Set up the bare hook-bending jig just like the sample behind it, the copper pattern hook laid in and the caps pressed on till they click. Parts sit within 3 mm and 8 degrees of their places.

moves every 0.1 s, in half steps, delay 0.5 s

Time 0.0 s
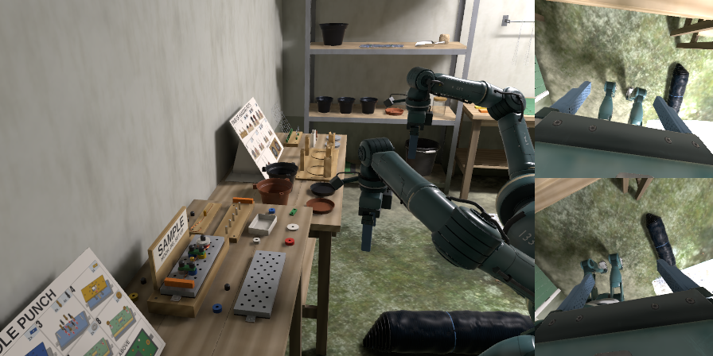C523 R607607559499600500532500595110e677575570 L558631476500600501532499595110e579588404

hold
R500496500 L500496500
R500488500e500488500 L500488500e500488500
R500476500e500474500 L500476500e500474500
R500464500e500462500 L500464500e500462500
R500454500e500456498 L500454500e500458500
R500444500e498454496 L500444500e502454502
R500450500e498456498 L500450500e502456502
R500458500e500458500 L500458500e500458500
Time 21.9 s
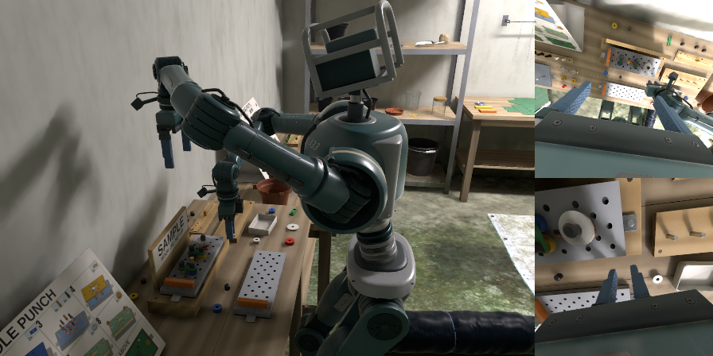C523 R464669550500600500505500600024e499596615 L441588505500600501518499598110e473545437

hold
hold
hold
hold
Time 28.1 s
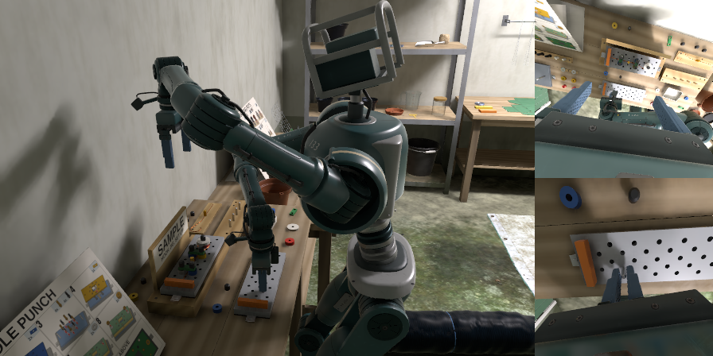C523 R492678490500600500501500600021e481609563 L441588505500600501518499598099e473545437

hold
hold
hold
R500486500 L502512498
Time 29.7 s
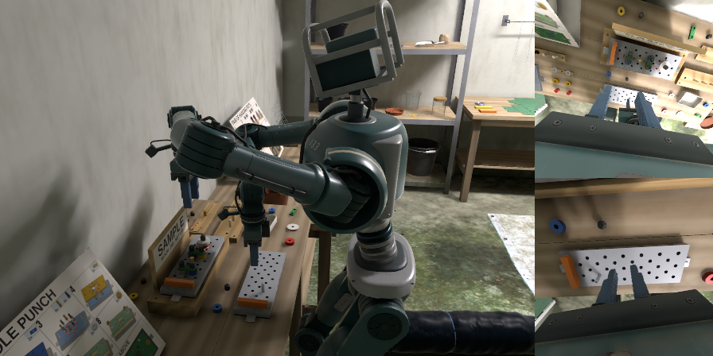C523 R483668515499600499501501600024e483600587 L450624493500600500518500598043e470556422

R462506619 L527604465
R462506619 L523600469
R462506617e558488552 L521596475
R464506607e549488540 L515588480e492560496
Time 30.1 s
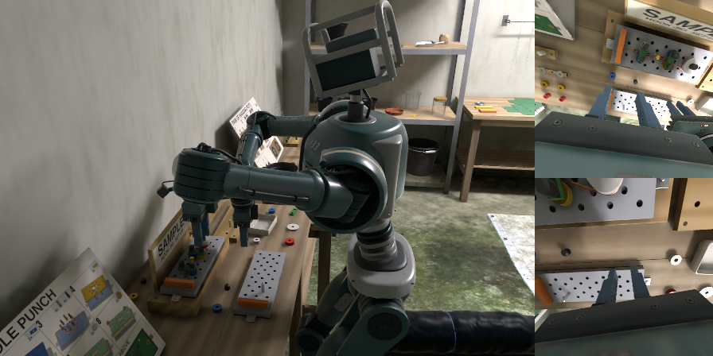C523 R475668537499600499501501600024e494597609 L455644487500600500518500598043e469566417

R471506589e537492527 L508578486e494562498
R480506567 L504562492e494546504
R487504544 L502542496e496528506
R493504524 L502522500
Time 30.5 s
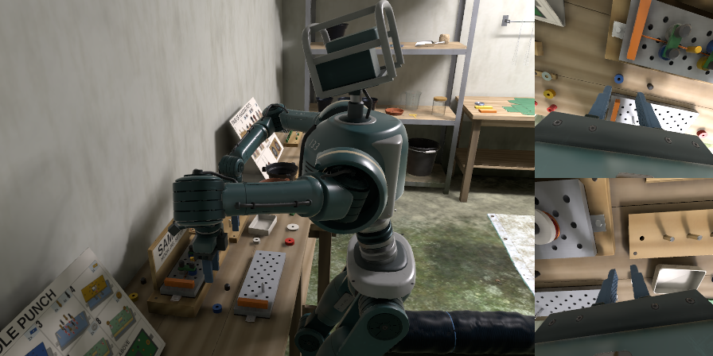C523 R466670563500600500501500600024e508595623 L461666481500600500518500598043e467576414

L500510500
hold
hold
hold
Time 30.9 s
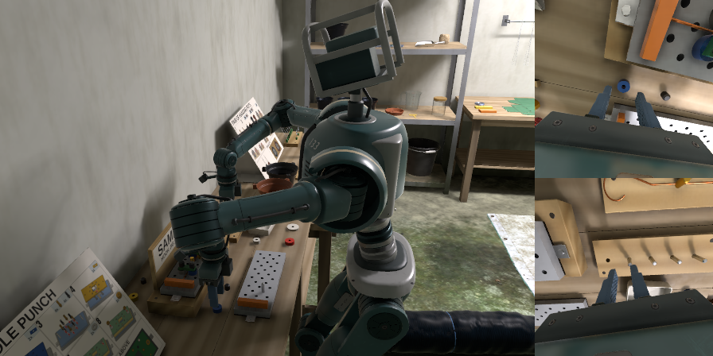C523 R461671578500600500501500600024e514594627 L462680479500600500518500598043e466586415

hold
R500520500
R500538500
R500538500
R500524500
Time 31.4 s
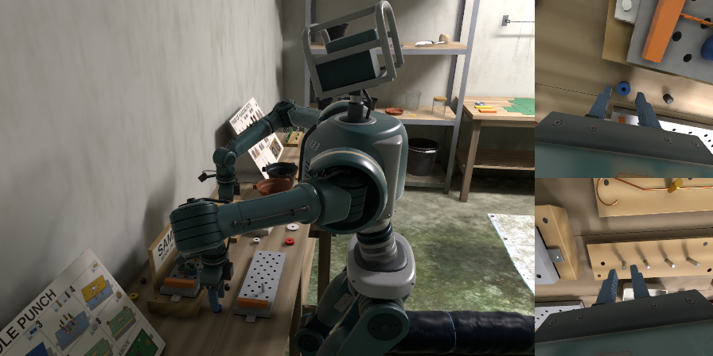C523 R461671579500600500501500600024e514594628 L462681479500600500518499598043e466586415

R500512500
hold
hold
hold
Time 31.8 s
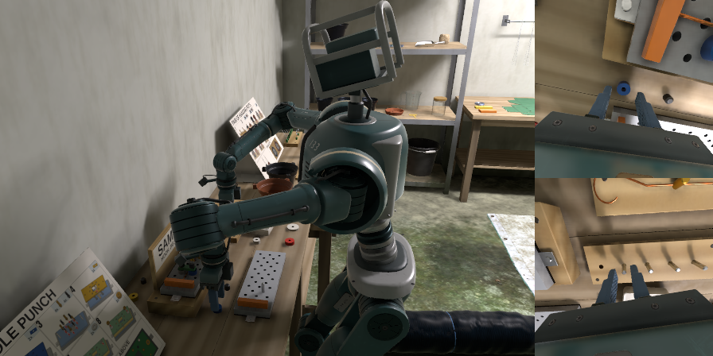C523 R461677579500600500501500600024e513597627 L462681479500600500518499598043e466586415

R500500500500500500476
hold
hold
hold
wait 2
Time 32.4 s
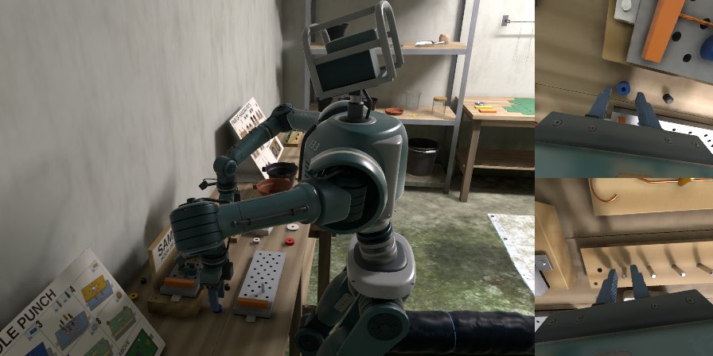C523 R461678579500600500501500600024e513597627 L462681479500600500518499598043e466586415

R500486500
R500462500
R502452492
R509462476
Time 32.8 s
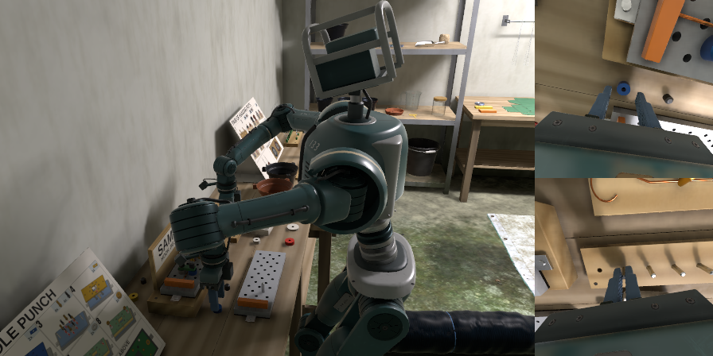C523 R461678579500600500501500600007e513597627 L462681479500600500518499598043e466586415

R520476447e484486491
R533486409e463494475
R542492385e447502460
R546498375e438508448
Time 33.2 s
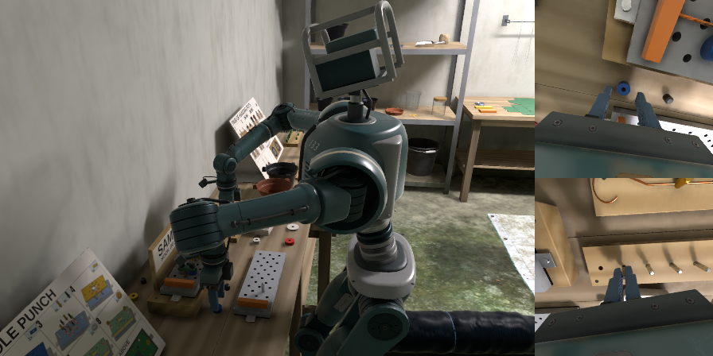C523 R461673579500600500501500600007e514595628 L462681479500600500518499598043e466586415

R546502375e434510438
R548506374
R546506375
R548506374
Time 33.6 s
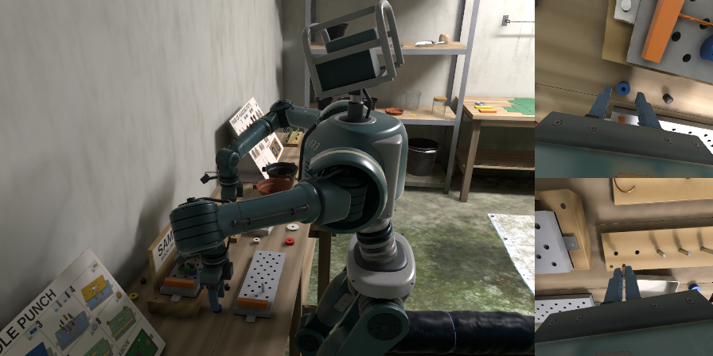C523 R467668564500600500501500600007e507594622 L462681479500600500518500598043e466586415

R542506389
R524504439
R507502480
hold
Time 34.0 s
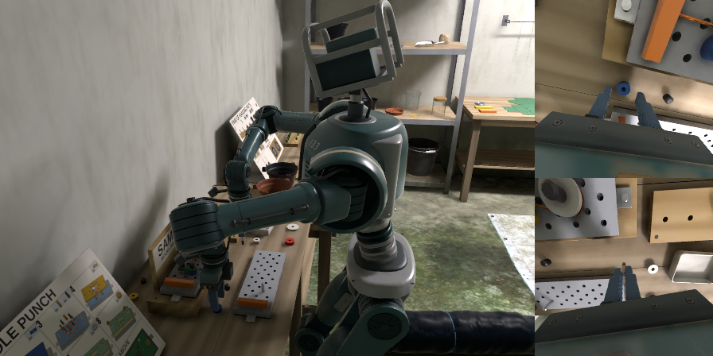C523 R477669538500600501501499600000e492597606 L462681479500600500518500598043e466586415

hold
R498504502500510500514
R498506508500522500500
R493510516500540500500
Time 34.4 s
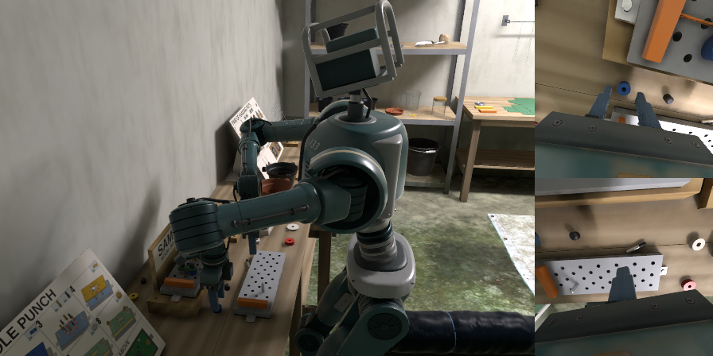C523 R484670520500600501501499600000e486601594 L462681479500600500518499598043e466586415

R491512522500556500500
R489512524502568500500
R489512524502570500500
R489514524500570502500e515512521
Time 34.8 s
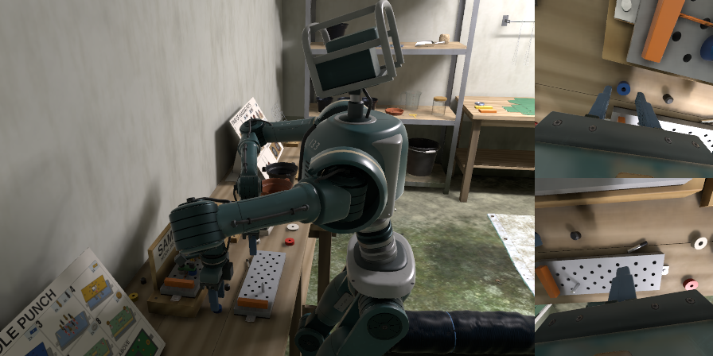C523 R484671520500600500506500600007e486602594 L462681479500600501518499598043e466586415

R489514526500570502500e515510521
R489514526502572500500e515514521
R489514526502570500500e517516521
R489512522500560502500e516514515
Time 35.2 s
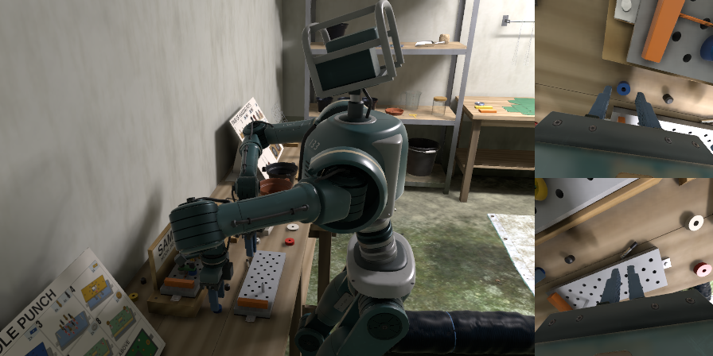C523 R482673524501600500547499588014e489606599 L462681479500600500518499598043e466586415

R493512516500548502500
R496510510500532500500
R498508506500520500500
hold
